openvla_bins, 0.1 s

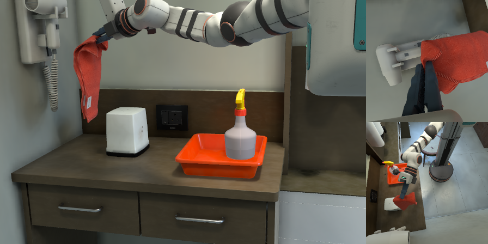R -221 -223 1196, -70 18 69, 35 93 12, 5. Camera 1204, -3 -97 -23

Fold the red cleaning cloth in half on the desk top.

128 135 129 128 128 128 0
